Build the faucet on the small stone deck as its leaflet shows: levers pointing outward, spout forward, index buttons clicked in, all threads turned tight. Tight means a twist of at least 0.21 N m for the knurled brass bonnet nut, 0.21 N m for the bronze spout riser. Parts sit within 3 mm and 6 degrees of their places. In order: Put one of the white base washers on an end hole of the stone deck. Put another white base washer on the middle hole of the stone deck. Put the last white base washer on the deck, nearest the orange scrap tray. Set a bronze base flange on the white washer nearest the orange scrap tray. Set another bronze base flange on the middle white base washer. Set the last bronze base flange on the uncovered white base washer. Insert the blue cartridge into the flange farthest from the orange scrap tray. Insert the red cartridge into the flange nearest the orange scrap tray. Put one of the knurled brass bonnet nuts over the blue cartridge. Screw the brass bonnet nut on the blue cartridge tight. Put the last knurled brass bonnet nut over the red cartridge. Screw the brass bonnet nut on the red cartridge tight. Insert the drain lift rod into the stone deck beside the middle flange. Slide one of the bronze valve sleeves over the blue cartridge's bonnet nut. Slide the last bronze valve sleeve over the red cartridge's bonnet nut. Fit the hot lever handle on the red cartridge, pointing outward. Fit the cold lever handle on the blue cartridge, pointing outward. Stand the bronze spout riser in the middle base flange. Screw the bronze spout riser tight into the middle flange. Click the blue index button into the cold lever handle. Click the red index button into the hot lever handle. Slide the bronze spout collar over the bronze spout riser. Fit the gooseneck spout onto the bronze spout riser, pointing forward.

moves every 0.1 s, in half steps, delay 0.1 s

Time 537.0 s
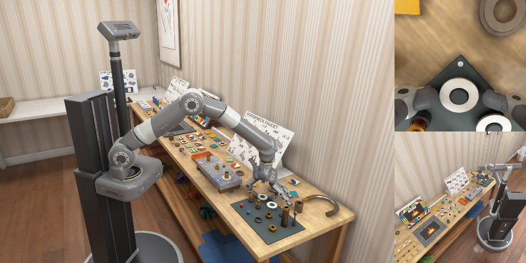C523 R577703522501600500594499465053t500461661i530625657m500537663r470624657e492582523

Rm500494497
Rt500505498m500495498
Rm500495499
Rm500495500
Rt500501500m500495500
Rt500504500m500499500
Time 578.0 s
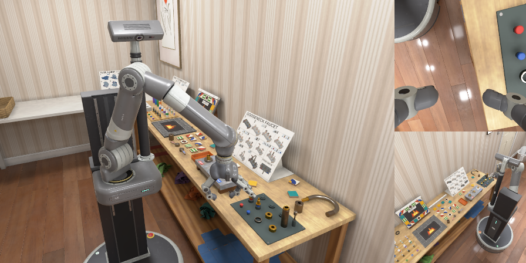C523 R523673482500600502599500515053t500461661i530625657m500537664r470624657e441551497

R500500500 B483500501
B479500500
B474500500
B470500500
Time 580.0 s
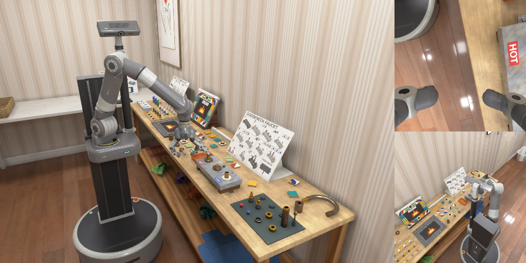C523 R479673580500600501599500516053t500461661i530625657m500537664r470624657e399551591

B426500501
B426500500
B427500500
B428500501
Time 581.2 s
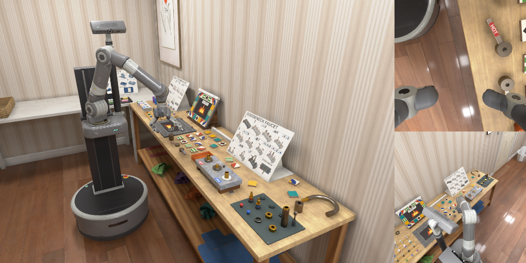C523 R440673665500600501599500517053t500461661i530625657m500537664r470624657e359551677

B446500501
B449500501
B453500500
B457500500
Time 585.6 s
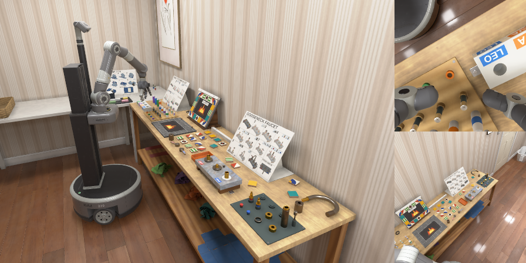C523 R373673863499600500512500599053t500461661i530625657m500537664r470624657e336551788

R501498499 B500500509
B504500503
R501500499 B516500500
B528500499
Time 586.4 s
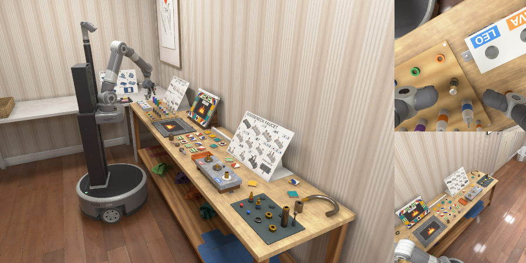C523 R384673867498600500509500600053t500461661i530625657m500537664r470624657e348551791

hold
hold
hold
hold
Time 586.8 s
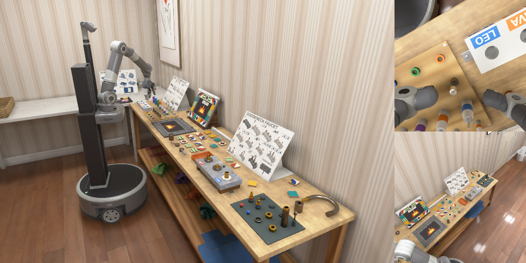C523 R384673867498600500509500600053t500461661i530625657m500537664r470624657e348551791

hold
hold
R525498488500526500500m500499499
R553496475500554500500
R573496467500574500500
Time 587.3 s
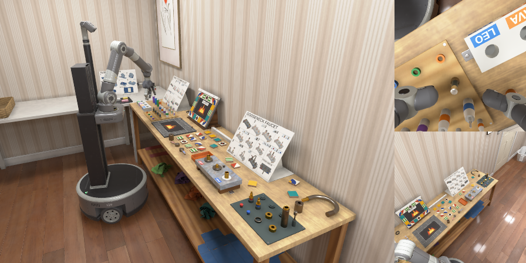C523 R385672866499600500517500598053t500461661i530625657m500537664r470624657e348551791

R580496462497586500500
R586496459497590500500
R589496459499588499500
R589498462499588499500
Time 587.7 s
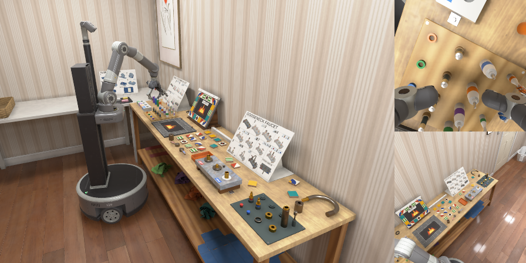C523 R403672858498600500572501569052t500461661i530625657m500536663r470624657e352552791

R590502463499590499500
R593506463499590499500
R597508464500588497500
R599510466500586497500
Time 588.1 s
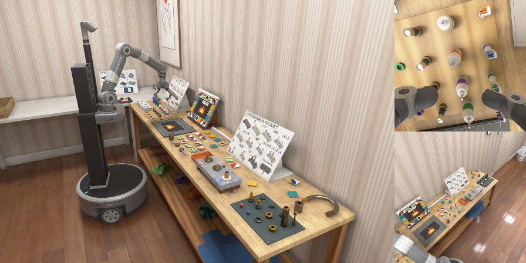C523 R423672849498600500600502506052t500461661i530625657m500536663r470624657e358555793

R599514468500586497500
R599516471500588497500
R598518476500588497500
R593524487500588497500
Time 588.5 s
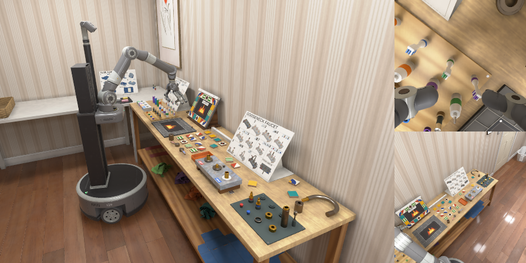C523 R446675842499600500581501442052t500461661i530625657m500536663r470624657e368563799

R585530504500588497500
R576538526501588499500
R569544543501588499500
R559550559500588497500
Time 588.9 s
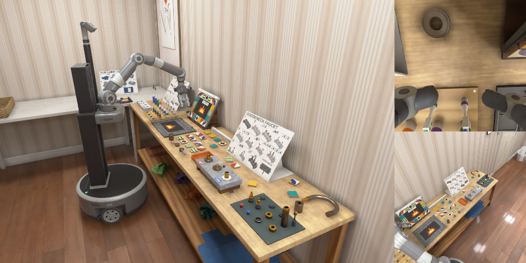C523 R465681843499600500526500403052t500461661i530625657m500536663r470624657e380577808

R549550571500584497500
R537544566501568499500
R528534550501550499500
R515518525501528499500
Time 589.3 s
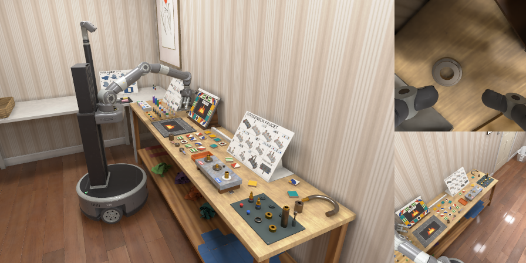C523 R476692857499600500465499406052t500461661i530625657m500536663r470624657e389598819

hold
R500498500501500499500
hold
R500502500
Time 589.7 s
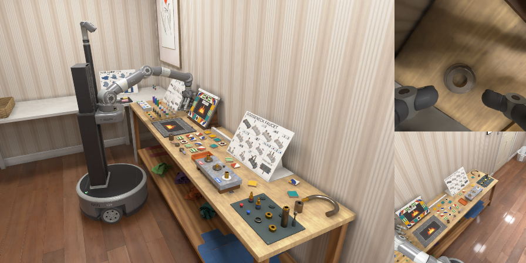C523 R478694860500600500453500412052t500461661i530625657m500536663r470624657e391603820

R499510499
R497522497
R499538499
R500546500
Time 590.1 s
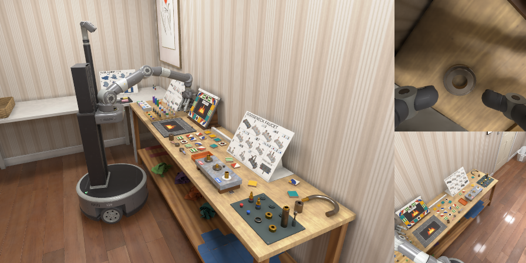C523 R478696860500600500453500412052t500461661i530625657m500536663r470624657e390603821

R500538500
R500526500
R500512500
hold
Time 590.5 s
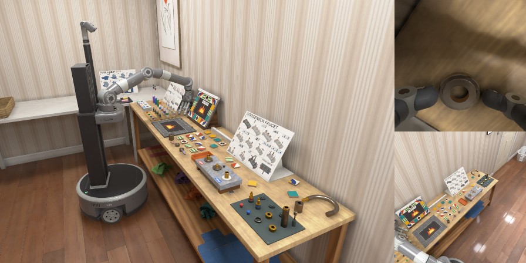C523 R478705860500600500453500412052t500461661i530625657m500536663r470624657e392607821

Rt500499500
hold
Rt500503497m500496497
Rt500505497m500495497
R501496499
Rm500497499
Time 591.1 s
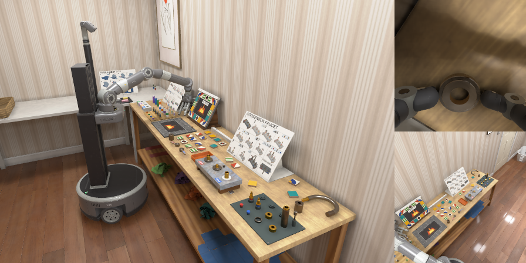C523 R478705860500600500453500412047t500463659i530625657m500533661r470624657e392607821

Rt500502500m500495500
Rm500495500
Rt500499501i500499501m500497499
Rt500504499i500494505m500490495r500494505
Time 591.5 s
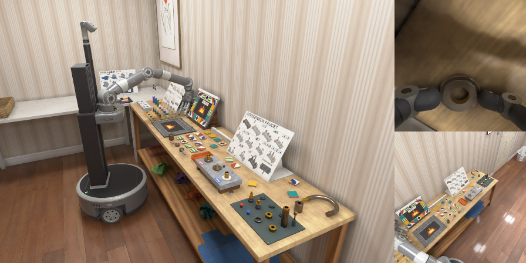C523 R478705860500600500453500412042t500465658i530625657m500531661r470624657e392607821

Rt500509497i500493506m500484492r500493506
Rt500510497i500492506m500484493r500492506
Rt500511495i500492506m500483493r500492506
R500494500i500492506r500492506
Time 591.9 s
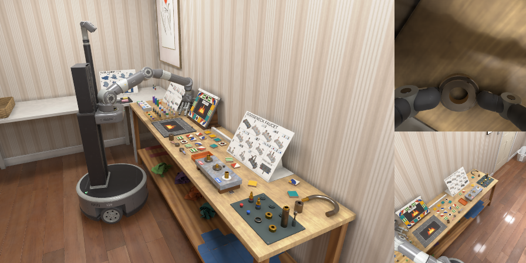C523 R478705860500600500453500412042t500464659i530618662m500530660r470618662e392607821

R500486500i500492505r500492505
R500464500i500492505r500492505
R499442499i500492505r500492505
R499424499i500492505r500492505
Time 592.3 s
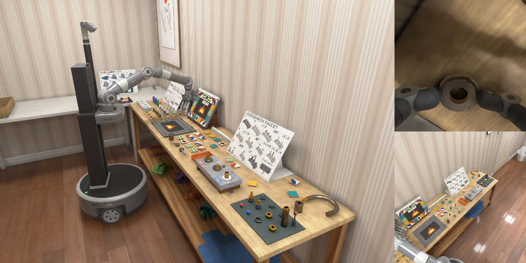C523 R478701860500600500453500412042t500465659i530608669m500530660r470608669e391605821

R500414500i500492505r500492505
R499412499i500492504r500492504
R496414496
R484416491500500500500
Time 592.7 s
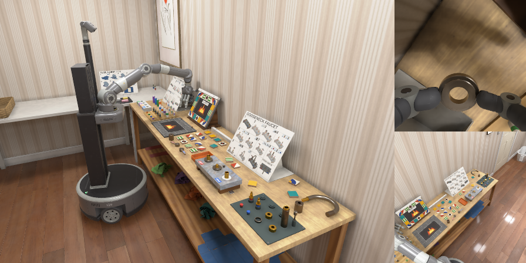C523 R478683859500600500453500412041t500465659i530599674m500529660r470599675e389598819

R472422483i500497501r500497501
R452442473
R437468462
R428486454
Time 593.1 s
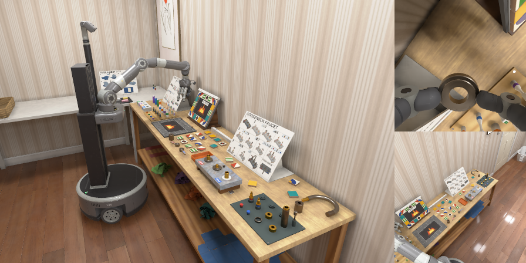C523 R471667856501600501453501412041t500465659i530595676m500529660r470595676e381585816

R427496452
R434500459
R448500468
R471500482
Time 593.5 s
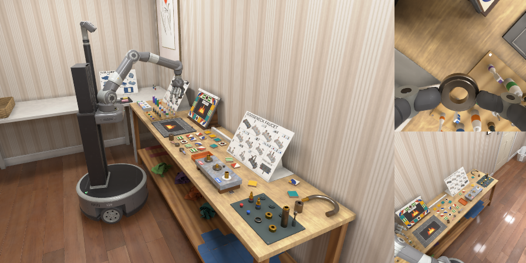C523 R456665846501600501453501412041t500465659i530594676m500529660r470594676e367569811

hold
hold
R500500500
B499500500
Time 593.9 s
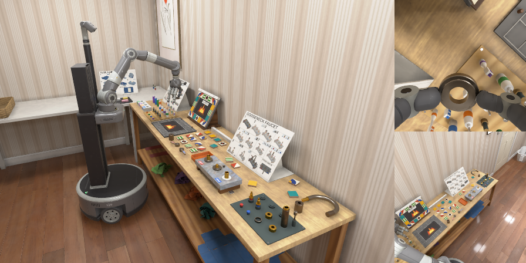C523 R452665844500600500453500412041t500465659i530594676m500529660r470594676e364566810

B490500500
B477500500
B468500500
B471500501
